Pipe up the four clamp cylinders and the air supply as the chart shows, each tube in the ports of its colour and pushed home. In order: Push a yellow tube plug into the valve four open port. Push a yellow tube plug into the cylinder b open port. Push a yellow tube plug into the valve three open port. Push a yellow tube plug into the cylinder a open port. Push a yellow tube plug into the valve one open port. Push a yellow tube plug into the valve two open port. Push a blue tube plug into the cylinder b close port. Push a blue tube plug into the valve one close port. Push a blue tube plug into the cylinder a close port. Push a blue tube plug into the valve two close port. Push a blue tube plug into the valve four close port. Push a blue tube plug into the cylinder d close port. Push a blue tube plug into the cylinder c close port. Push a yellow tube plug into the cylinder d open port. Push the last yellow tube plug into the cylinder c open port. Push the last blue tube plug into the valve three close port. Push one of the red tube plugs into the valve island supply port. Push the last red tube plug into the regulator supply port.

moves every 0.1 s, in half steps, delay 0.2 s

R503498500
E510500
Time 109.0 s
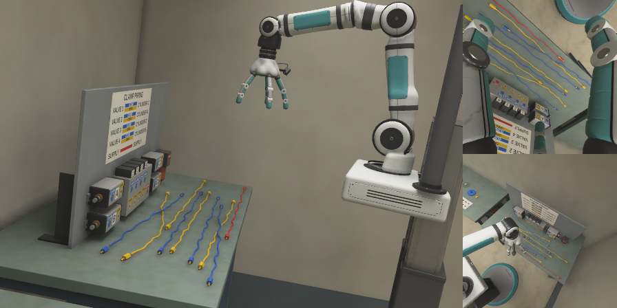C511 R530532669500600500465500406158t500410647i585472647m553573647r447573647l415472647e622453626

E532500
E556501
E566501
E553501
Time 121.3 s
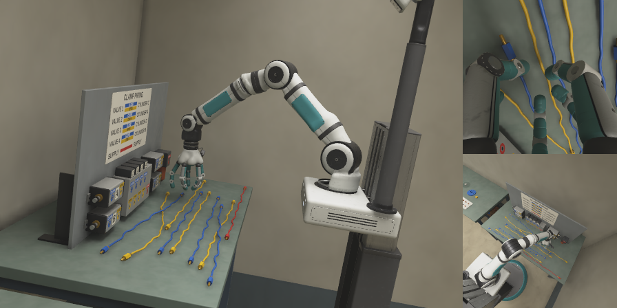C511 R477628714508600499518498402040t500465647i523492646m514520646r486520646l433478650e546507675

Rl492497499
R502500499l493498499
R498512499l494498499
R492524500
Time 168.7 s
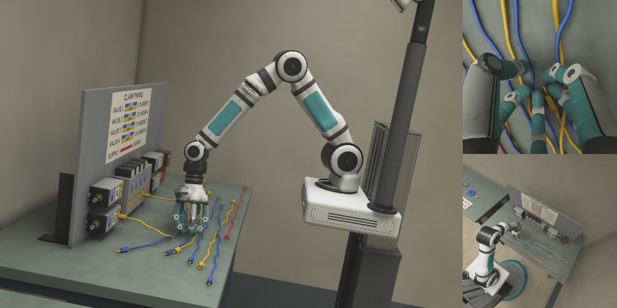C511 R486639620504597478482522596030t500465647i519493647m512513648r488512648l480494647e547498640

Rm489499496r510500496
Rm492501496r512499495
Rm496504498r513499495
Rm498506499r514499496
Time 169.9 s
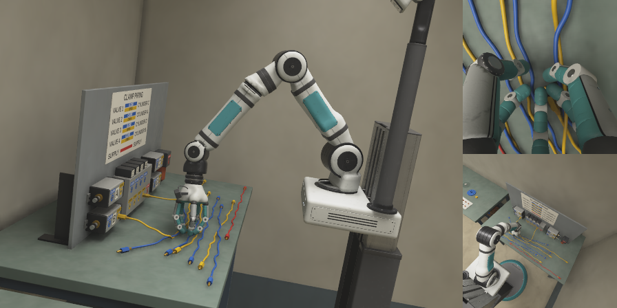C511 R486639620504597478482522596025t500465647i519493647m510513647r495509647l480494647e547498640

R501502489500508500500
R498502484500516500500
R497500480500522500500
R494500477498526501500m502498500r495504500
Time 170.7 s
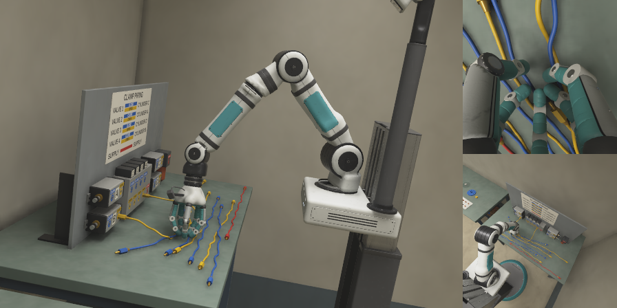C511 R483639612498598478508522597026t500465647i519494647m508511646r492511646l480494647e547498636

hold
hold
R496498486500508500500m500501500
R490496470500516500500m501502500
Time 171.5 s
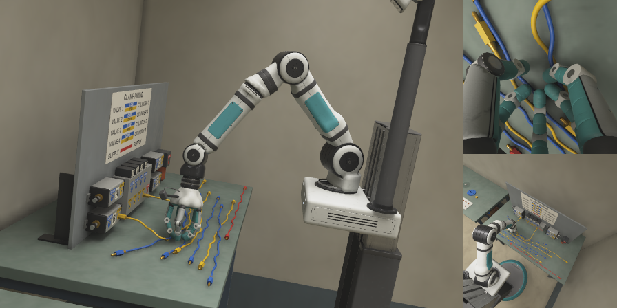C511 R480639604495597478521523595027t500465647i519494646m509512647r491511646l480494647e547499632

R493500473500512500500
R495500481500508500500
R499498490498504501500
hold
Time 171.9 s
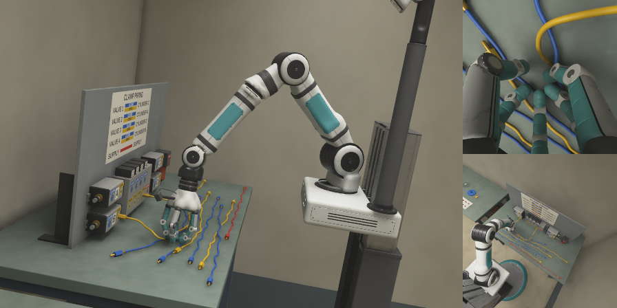C511 R478639598493598479529522593026t500465647i519494647m509512647r492512646l481494647e547500629

hold
hold
R501486502
R502472506
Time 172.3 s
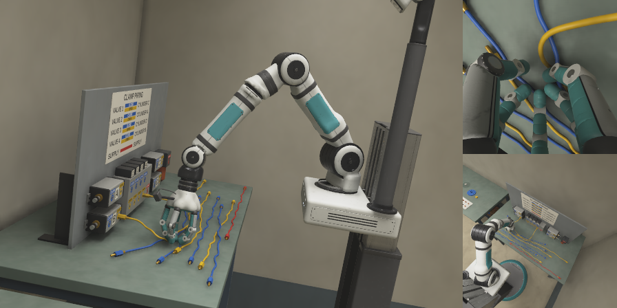C511 R478639598493597478530523593026t500465647i519493647m509511647r492511646l480494647e547500629

R506460523503496503500
R512458542507490504500
R516468560509486502500
R516482568510484499500
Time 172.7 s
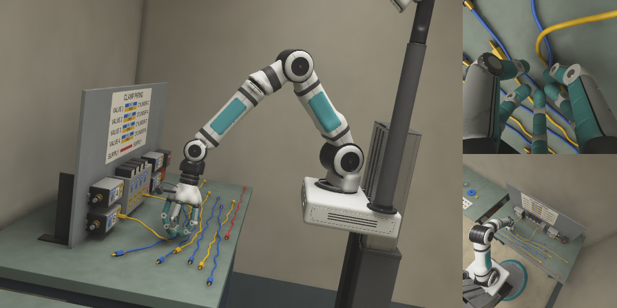C511 R479632602492598481526521594026t500465647i519493647m509511647r491511646l480494647e552496632

R516490572514484496500
R516494572514484496500
R516496574513484494500
R516500572511486495500
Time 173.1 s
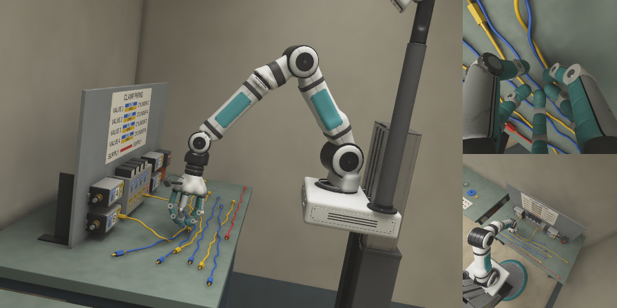C511 R482629618495599488515513598026t500465647i519493647m509511647r491511646l480494647e554493637

R512500561509492495500
R512500544507496496500
R506500523
R504498507
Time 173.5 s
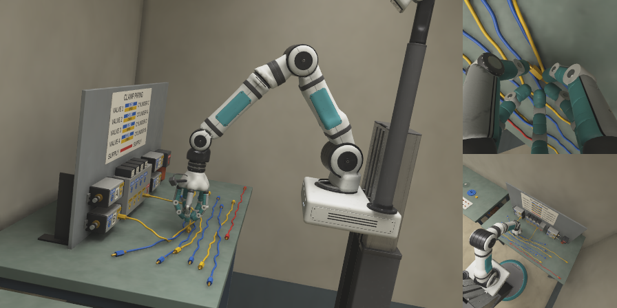C511 R485630631499600494508506599026t500465647i519493647m509511647r491511646l480494647e555493640

R502498501
hold
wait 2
R503500503515496500500
R504504505529492500500
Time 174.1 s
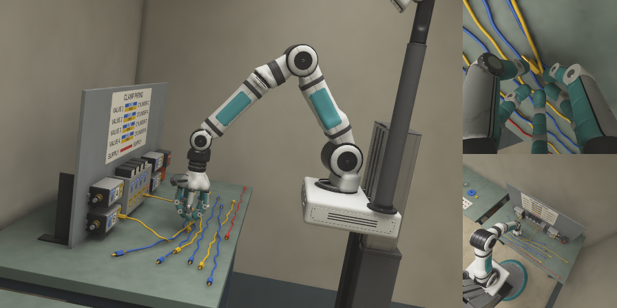C511 R485630632500600495508505600026t500465647i519493647m509511647r491511646l480494647e555493640

R504504505535492499500
R504504505537492498500
R504504505537492500500
R503506503534492501500
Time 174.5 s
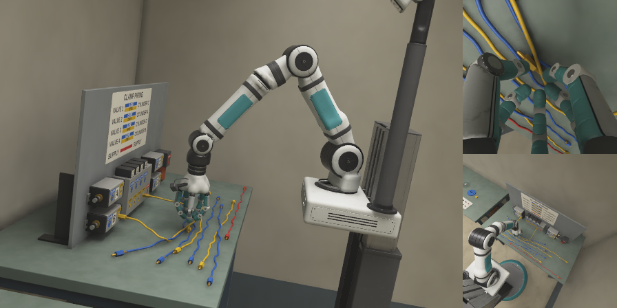C511 R485631633500598519502481598026t500465647i519493647m509511647r491511646l480494647e553494635

R503506503525494501500
R502508501515496500500
R502510501
R502510501502500499500
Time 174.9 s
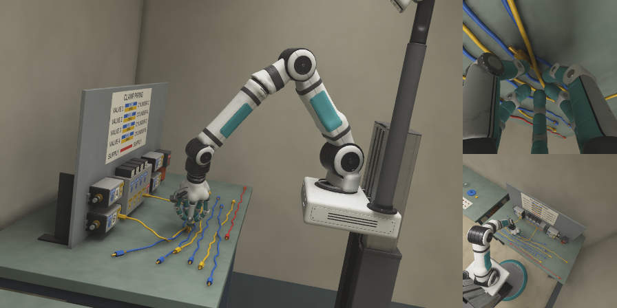C511 R485633634499593537498463593026t500465647i519493647m509511647r491511646l480494647e551497629

R501506498500502500500
R502504493500504500500
R500504485500506500500
R501502479500510500500t500495501
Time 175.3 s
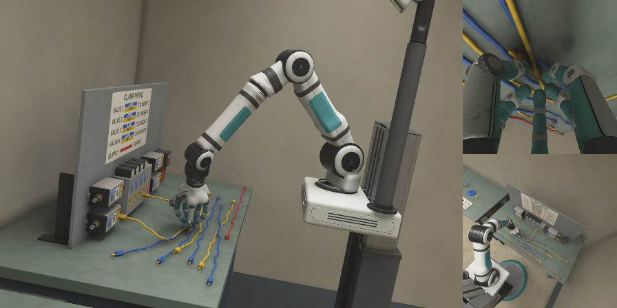C511 R485634633499593538499462593024t500468646i519493647m509511647r491511646l480494647e549498628

R497500474500512500500t500492502
R497500474500514500500t500490503
R496500472498514501500t500497501
R499498475498512501500t500502500
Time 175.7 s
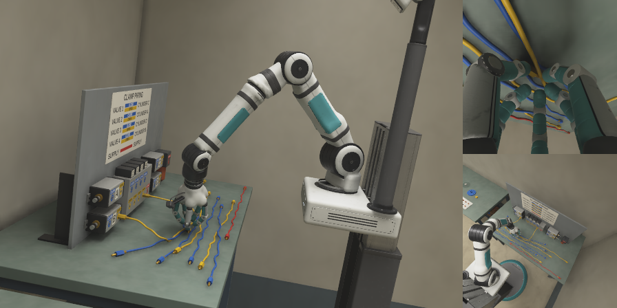C511 R485634629502593538506462592027t500464647i519493647m509511647r491511646l480494647e548500626

R500496485500508500500t500504499
hold
hold
Rt500501500
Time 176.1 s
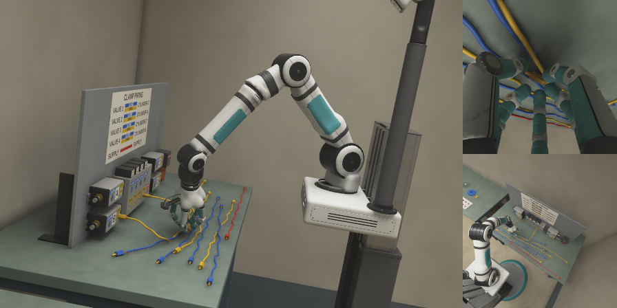C511 R484634624505593537512462592027t500464647i519493647m509511647r491511646l480494647e547502624

hold
Ri504499500m505507500r495507500l496499500
hold
Rm505507500r495507501
Rr497504501
Ri501500500
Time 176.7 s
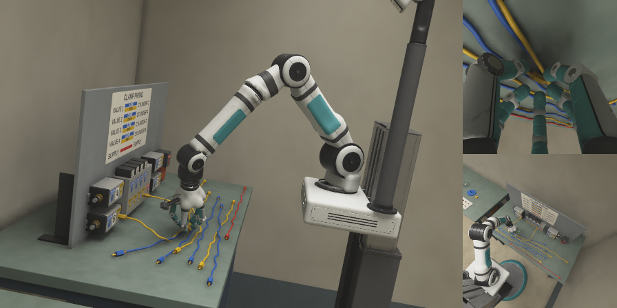C511 R484634624505593537512462592035t500465647i522493647m512516646r488516646l478493647e547502624

hold
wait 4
R501490502498500501500
R500482500494502502500
R496486493485506504500
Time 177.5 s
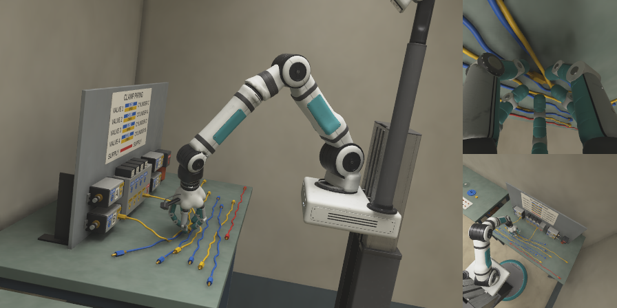C511 R484634624505593537512463592039t500465647i523492647m514519647r486519647l477493647e547501624

R492494488473510507500
R490500486467512507500
R489502484467512507500
R489502484467512509500
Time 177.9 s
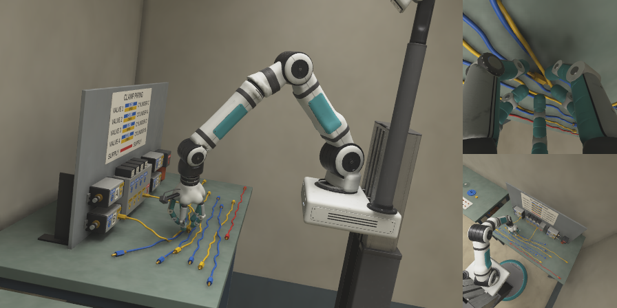C511 R482633621503598520520479596039t500465647i523492647m514519647r486519647l477493647e549498629

R489500484465512509500
R490500486465512508500
R491502488469510506500
R494508493481506505500
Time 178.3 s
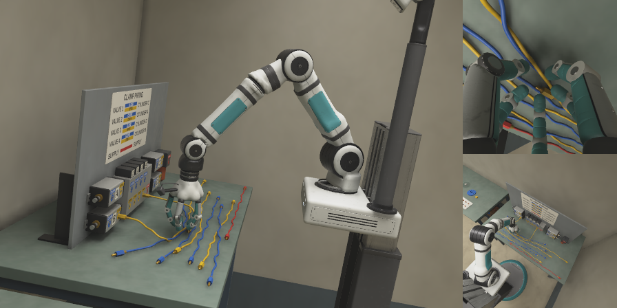C511 R479633617498600496529505596040t500465647i523492647m514519647r486519647l477493647e550497634

R499514498
R502516499496500501500
R502516499498500501500
R502514501
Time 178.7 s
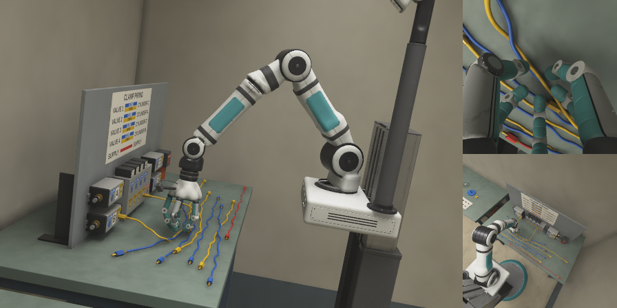C511 R478636615495599487531514594040t500465647i523492647m514519647r486519647l477493647e548498635

R502512501
hold
hold
Rr500501500
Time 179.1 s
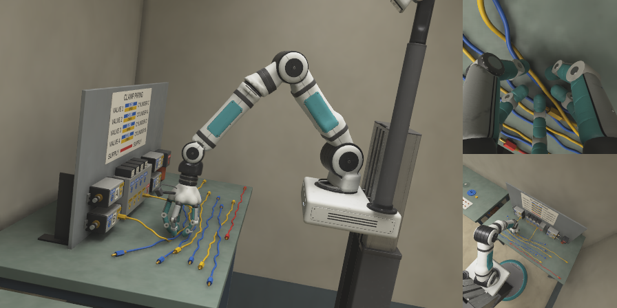C511 R478639615495599487531514594039t500465647i523492647m514519647r486519647l477493647e547499635

hold
Rm495493500r505493500
Rr505493500
Rm495493500r505493500
Rm496495500r505493499
Rr504495499
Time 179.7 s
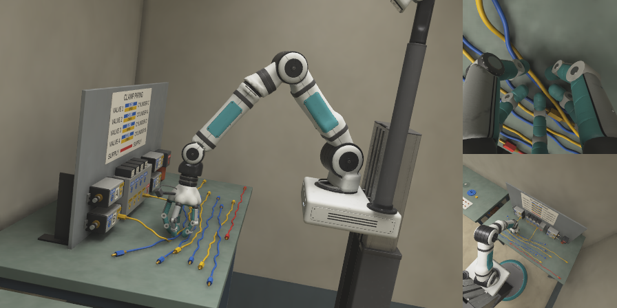C511 R478639615495599487531514594031t500465647i523492647m511514647r489514647l477493647e547499635

Rm497497499r503497499
hold
hold
hold
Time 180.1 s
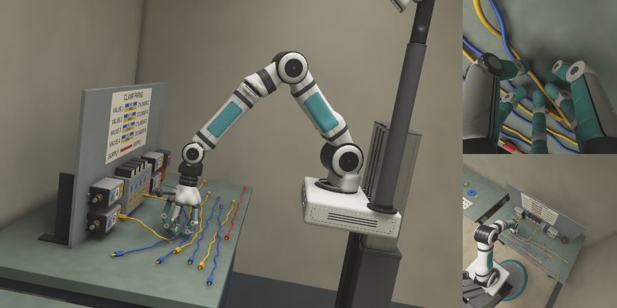C511 R478639615495599487531514594027t500465647i523492647m510511648r490511648l477493647e547499635

hold
Rm494494498r506494498
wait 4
Rr506498497
hold
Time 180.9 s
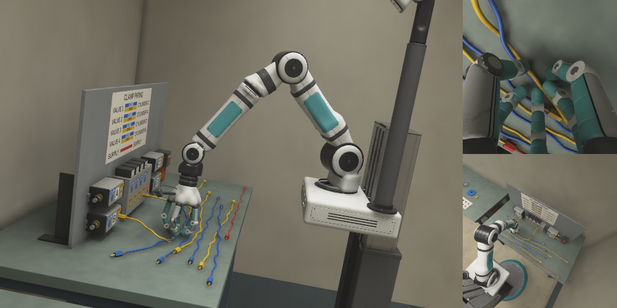C511 R478639615495599487531514594023t500465647i523492647m509507648r491507648l477493647e547499635

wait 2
R501492502
R503484503
R505478503500502500500
R507476502
R512480499
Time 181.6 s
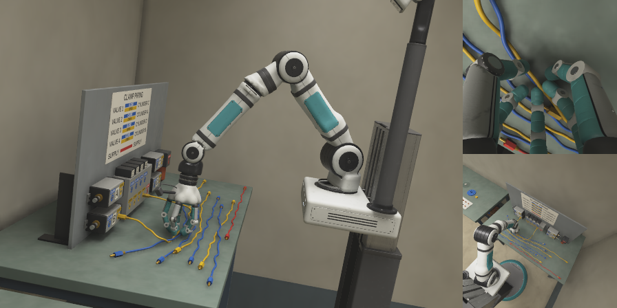C511 R478637615495599487531514594023t500465647i523492647m509506648r491507648l477493647e548498635

R510488499
R506494500
hold
hold
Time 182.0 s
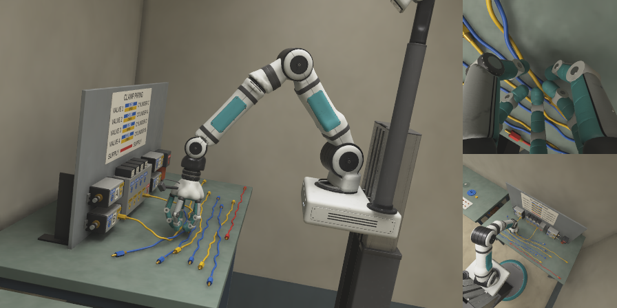C511 R480634615495599487532514594022t500465647i523492647m509506648r491507648l477493647e550496635

R511496501
R525492499
R534492497
R536496496
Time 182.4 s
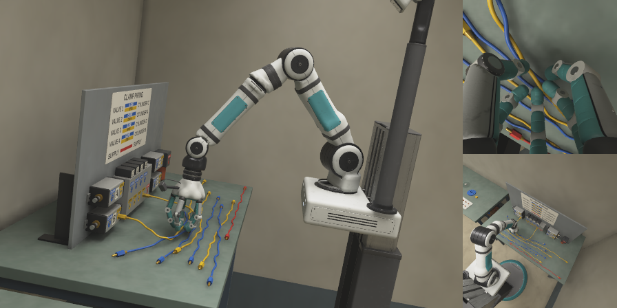C511 R483633615495599487532514594022t500465647i523492647m509506648r491507648l477493647e552495635

R536502496
R536504496
R531510498
R520516499
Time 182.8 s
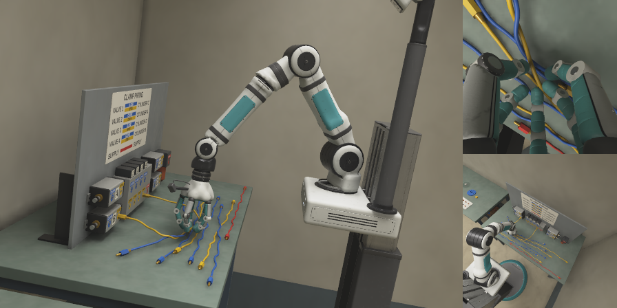C511 R490634614495599487532514594022t500465647i523492647m509506647r491507648l477493647e556492635

R508514500
hold
R503498503
hold
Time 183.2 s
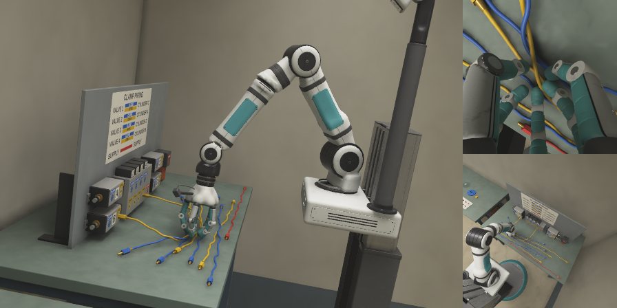C511 R492637613495599487532514594022t500465647i523492647m509506647r491506648l477493647e555493634

hold
Rm502509501r498509501
hold
Rm502509501r498509501
